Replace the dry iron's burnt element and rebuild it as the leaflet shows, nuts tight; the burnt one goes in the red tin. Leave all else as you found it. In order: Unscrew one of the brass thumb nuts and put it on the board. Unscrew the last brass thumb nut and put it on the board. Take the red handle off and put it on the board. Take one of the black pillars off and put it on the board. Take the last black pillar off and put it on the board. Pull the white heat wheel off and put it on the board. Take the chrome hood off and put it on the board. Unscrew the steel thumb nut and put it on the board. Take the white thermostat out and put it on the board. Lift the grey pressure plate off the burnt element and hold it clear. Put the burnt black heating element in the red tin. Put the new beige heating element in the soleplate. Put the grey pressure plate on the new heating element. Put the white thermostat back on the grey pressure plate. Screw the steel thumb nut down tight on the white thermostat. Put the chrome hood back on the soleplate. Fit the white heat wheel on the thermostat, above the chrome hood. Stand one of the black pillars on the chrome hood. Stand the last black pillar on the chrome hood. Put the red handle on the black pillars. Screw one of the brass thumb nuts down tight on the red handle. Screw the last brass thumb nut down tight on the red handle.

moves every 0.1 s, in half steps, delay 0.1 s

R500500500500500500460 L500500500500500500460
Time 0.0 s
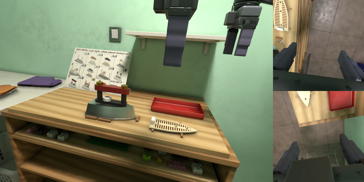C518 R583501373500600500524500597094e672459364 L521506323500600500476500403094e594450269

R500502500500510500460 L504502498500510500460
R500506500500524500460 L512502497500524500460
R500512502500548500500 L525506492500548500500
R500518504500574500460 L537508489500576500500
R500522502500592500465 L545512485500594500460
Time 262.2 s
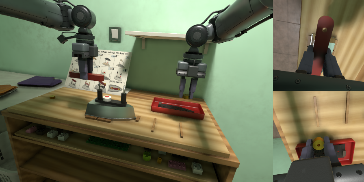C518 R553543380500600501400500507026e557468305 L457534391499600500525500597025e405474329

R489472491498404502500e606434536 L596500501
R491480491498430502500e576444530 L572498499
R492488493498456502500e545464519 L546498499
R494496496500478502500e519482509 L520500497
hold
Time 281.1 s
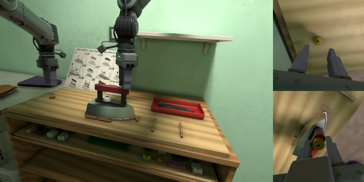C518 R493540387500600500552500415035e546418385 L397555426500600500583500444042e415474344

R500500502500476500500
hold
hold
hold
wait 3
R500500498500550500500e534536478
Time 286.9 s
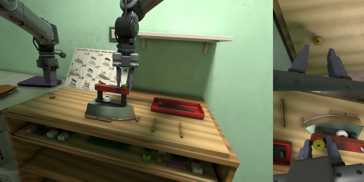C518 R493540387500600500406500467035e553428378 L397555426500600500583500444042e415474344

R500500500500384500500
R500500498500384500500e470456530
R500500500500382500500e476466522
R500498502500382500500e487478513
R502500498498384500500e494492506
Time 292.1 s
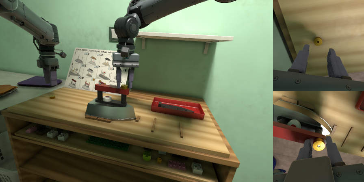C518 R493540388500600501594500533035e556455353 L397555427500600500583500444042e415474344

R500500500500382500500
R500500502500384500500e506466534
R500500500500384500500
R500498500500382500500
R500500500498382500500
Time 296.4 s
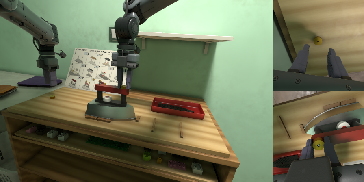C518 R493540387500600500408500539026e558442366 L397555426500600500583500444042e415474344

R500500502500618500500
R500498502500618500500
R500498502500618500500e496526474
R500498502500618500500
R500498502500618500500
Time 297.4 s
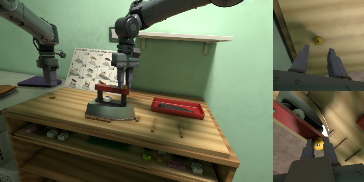C518 R493540387500600500587500549024e555458348 L397555426500600500583500444042e415474344

R500500500500464500500
hold
hold
hold
hold
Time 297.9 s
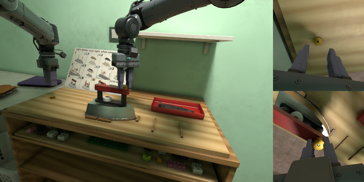C518 R493540387500600500586500551024e555459347 L397555427500600500583500444042e415474344

R500500498500514500500e505490512
R500500498498532500500e509484521
R500500498498542500500e508482523
R500500498500542500500e507484521
R500500498500528500500
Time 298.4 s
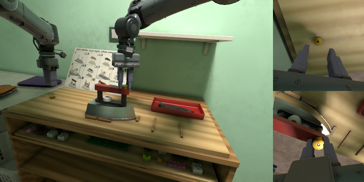C518 R493540387500600500595500532025e556456351 L397555427500600500583500444042e415474344

hold
hold
L498520500
L498546500
R500500500 L498568500
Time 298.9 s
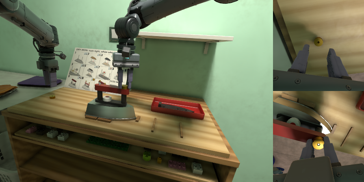C518 R493540387500600500597500525025e557455352 L397558427500600500583500444042e416474345

L500578500
L502560500
R500500500500502500512 L502532500502500500460
L498512500502500500460
L500504498500500500460
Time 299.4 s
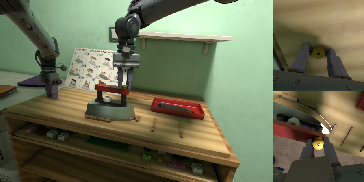C518 R493540387500600500597500525025e557455352 L397573427500600500583500444042e418473352

L500500500500502500462
hold
hold
R500498500 L500496500
R500486500e505486514 L500484500
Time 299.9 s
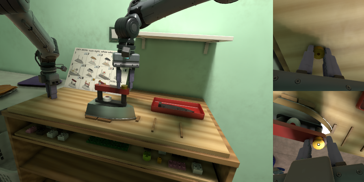C518 R493540387500600500597500524037e557455352 L397572427500600500583500444024e418473352

R502472500e512474527 L500466500
R512464497500490500500e522466528 L504444500
R523462490500476500540e534458527 L513430493
R547468481500452500540e556436528 L537430483
R572478473500432500540e573426517 L562436472
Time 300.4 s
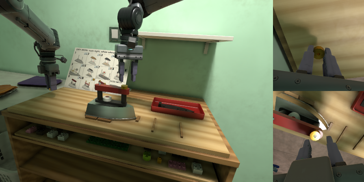C518 R497532386500600500593500537037e562448358 L399559426500600501583500444024e418474346

R589484466498420500540e579436490 L581446466
R589488462498414500540e579450468 L583456460
R581490468500418500540e571456461 L585458460
R570490473500428500534 L587458460
R551492482500448500500 L587458462
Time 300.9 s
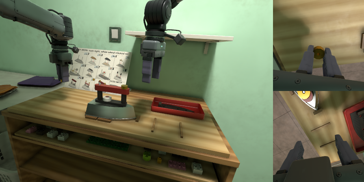C518 R520528377500600500542500591082e582431354 L421545416500600501583500444024e413475333

R531496488500468500500 L585458462
R512498495500484500500 L585458462
L585460462e441498542
L587464460e458496549
L589470460e480496553
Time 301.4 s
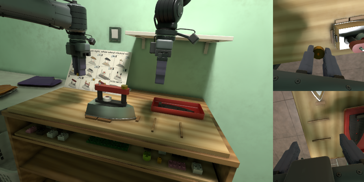C518 R526527374500600500522500598094e589427349 L445534404500600500583500444024e398475338

L591480462e505498546
L585490464e521498536
L564496473e526498522
L541498483e521500512
L519500491e512500505
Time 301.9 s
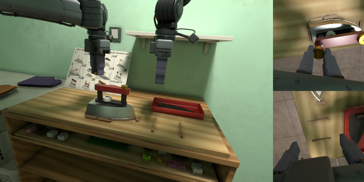C518 R526527374500600500522500598094e588427349 L466530395500600500583500444024e399474349

Le504500500
hold
hold
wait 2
L502516502500498502500
L500534500
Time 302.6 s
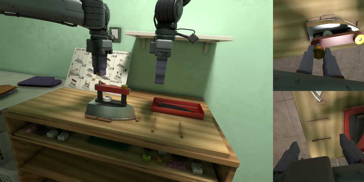C518 R526527374500600500522500598094e588427349 L467530394500600500583500444024e400474349

R502500498 L500536498
L498528498
L500518500
L500512500
L500508500
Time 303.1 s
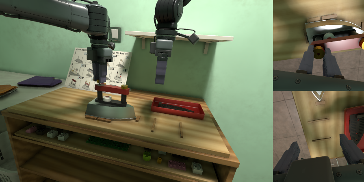C518 R526527374500600500522500598094e589427349 L467538394500600500583500445024e407475341

hold
hold
hold
hold
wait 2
L502498502
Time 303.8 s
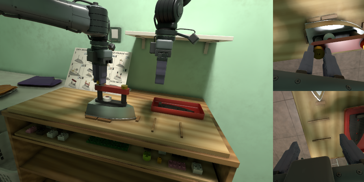C518 R526527374500600500522500598094e589427349 L467539394500600500583500445024e408475339

hold
hold
L500502502
L500504502500508498500
L502502502500550498500
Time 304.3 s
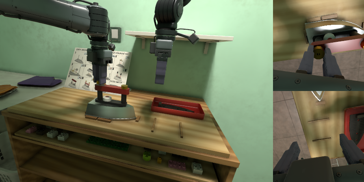C518 R526527374500600500522500598094e589427349 L467539394500600500583500444024e408475340

L502500502500594500500
L502500502500614500500
L502500502500618500500
L502500502502618500500
L502500502500618498500
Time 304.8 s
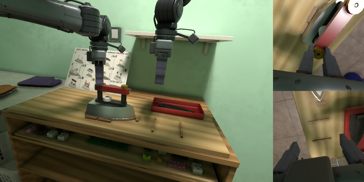C518 R526527374500600500522500598094e589427349 L467539394499600500505500400024e404475337

L502500502500618500500
L502500502500618500500
L502500502500618498500
L502500502500618498500
L502500502500618500500
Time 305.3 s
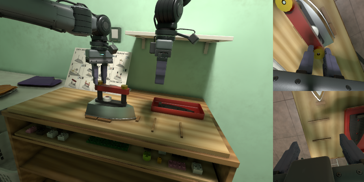C518 R526527374500600500522500598094e589427349 L467539394500600500412500452024e400475335

L502500502500616500500
L502500502500616500500
L502500502500618500500
L502500502500618500500
L502500504500618500500
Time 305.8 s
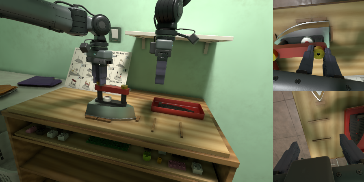C518 R526527374500600500522500598094e589427349 L467539394500600500419500558024e400475335

L502500504500616500500
L502500502500616500500e515502521
L502500502500618500500
L502500502500618500500
L502500502500616500500
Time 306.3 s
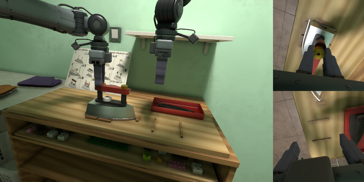C518 R526527374500600500522500598094e589427349 L467539394500600500517500598024e403475339

L502500502500616500500
L502500502500618500500e509498521
L502500502500618500500e504498506
L502500502500618500500e502500504
L502500502500618500500e502500500
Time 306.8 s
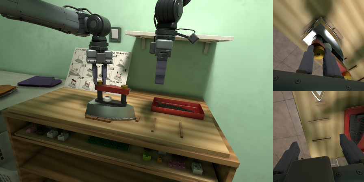C518 R526527374500600500522500598094e589427349 L467540394500600500596500528024e405475344

L502500502500616500500e502500500
L502500502500616500500e500500502
L502500502500616500500e500500502
L502500502500606500511e498500502
L502500502500566500500
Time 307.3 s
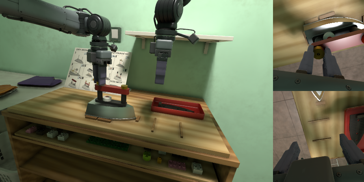C518 R526527374500600500522500598094e589427349 L467540394500600500568500426024e405475344

L502500502500516500500
L502498502500456500500
L502498502500408500500
L500500498500386500500
L500500498500382500500
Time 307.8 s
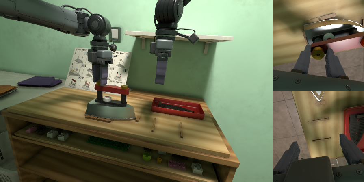C518 R526527374500600500522500598094e589427349 L467539394500600499585500447035e405475341

L500500500502384500500
L500500500502384500500
L498500502500384500500
L500500500500384500500
L500500500500384500500
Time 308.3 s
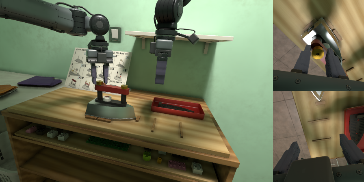C518 R526527374500600500522500598094e589427349 L467539394500600500584500554035e402475336

L500500500500384500500
L500500500500384500500
L500500500500384500500
L498500500500384500500
L498500500500384502500
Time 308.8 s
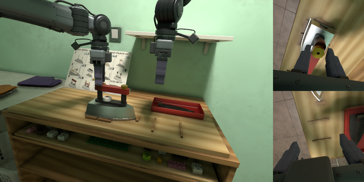C518 R526527374500600500522500598094e589427349 L467539394501600500488500599035e400475334

L500500500500384502500
L502500500500384500500
L500500500500384500500
L500500500500382500500
L500500502500384500500e521502516
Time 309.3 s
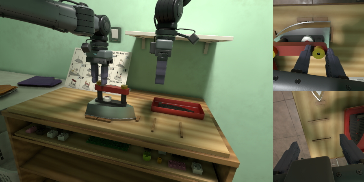C518 R526527374500600500522500598094e589427349 L467539394500600500405500533035e401475335

L500500500500384500500
L500500500500384500500
L500500500500384502500
L500500500500384502500
L502498500500384500500e516498507
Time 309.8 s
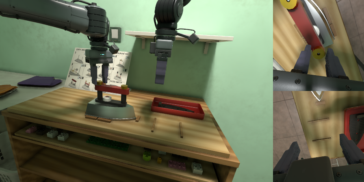C518 R526527374500600500522500598094e589427349 L467539394500600500429500429035e408475338

L500500500500382500500e502498500
L498502500500384502500e500498500
L500500500500384500500e498500500
L500500500500382500500e500502500
L498500500500382500500e500500500
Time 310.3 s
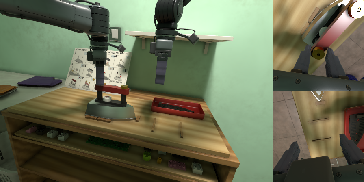C518 R526527374500600500522500598094e589427349 L467539394500600500533500406035e410475339

L500500500500392500465e502500500
L502500500500432500500
L500500500500476500500
L500500500500496500500
hold
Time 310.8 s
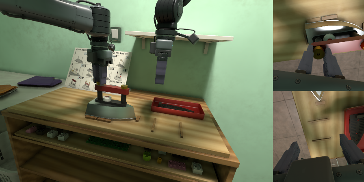C518 R526527374500600500522500598094e589427349 L467539394500600500583500445026e411475339

hold
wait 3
L500500500500550500500
L500500500500600500500
L500500500500616500500
L500500500500618500500
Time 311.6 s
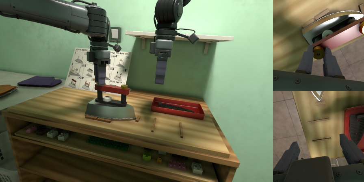C518 R526527374500600500522500598094e589427349 L467539394500600500548500412026e408475338

L500500500500618500500
L500500500500616500500
L500500502500616500500
L500500502500618500500
L500500502500616500500
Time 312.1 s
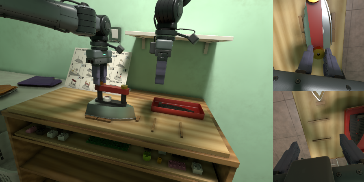C518 R526527374500600500522500598094e589427349 L467539394500600500441500419026e402475336

L500500502500616500500
L500500504500616500500
L500500504500616500500
L502500504500618500500
R500500502 L502500504502618500500
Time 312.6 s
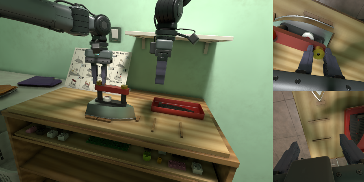C518 R526527374500600500522500598094e589427349 L467539394500600500404500529026e400475334

L502500504502616500500
L502500504500616500500
L504500504500616500500
L504500504500616500500
L504500502500616498500e514500523
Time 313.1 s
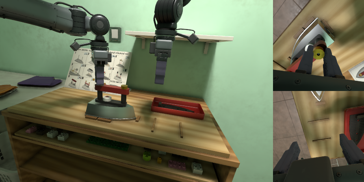C518 R525527374500600500522500598094e589427349 L467539394500600500473500596026e401475335

L504500502500616498500
L504500502500616500500
L504500502500616500500
L504500500500618500500
L504500500500618500500e505500514
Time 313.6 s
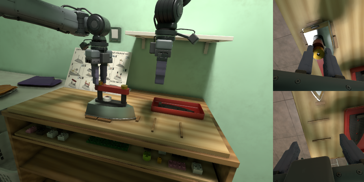C518 R526527374500600500522500598094e588427349 L467539394500600500575500566026e405475342

L504500500500616500500e502500502
L502500500500616500500e502500500
L502500498500616500500e502500498
L502500498500616500500e502500500
L502500498500616500500e500498500
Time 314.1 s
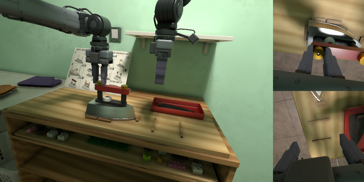C518 R526527374500600500522500598094e589427349 L467540394500600500592500462026e405475344

L500500500500606500510e500498500
L500500500500566500509
L500500500500516500500
L500500500500456500500
L500500500500408500500
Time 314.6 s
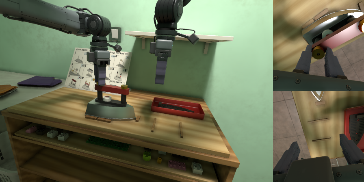C518 R526527374500600500522500598094e589427349 L467540394500600500558500418036e405475345

L500500498500388500500
L500500500500384500500
L500500502500384500500
L500500502500384500500
L500500500502384500500
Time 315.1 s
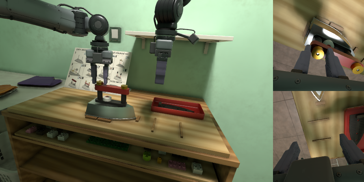C518 R526527374500600500522500598094e589427349 L467540394500600499599500512035e403475338

L500500500502384500500
L500500500500384500500
L500498500500384500500
L500498500500384500500
L498500500500384500500
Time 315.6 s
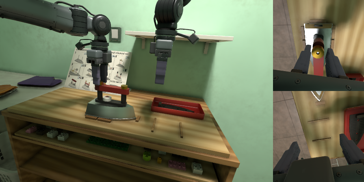C518 R526527374500600500522500598094e589427349 L467539394500600500532500595035e401475334

L500502500500384500500
L500502500500384500500
L500500500500384500500
L500500500500382502500
L500500502500384502500
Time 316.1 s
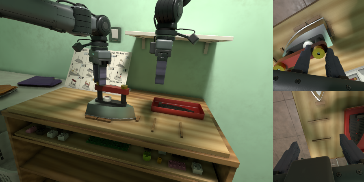C518 R526527374500600500522500598094e589427349 L467540394500600500421500562035e401475334

L500500502500384500500e517500511
L500498500500384500500
L500500498500384500500
L500500500500384500500
L500500500500384502500
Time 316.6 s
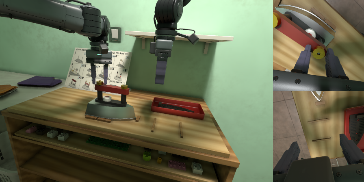C518 R526527374500600500522500598094e589427349 L467540394501600500406501466035e405475336

L500500500500384502500
L500500500500384500500e520498507
L500500500500384500500e506498502
L498500500500382502500e500500504
L500500500500382500500e498500502
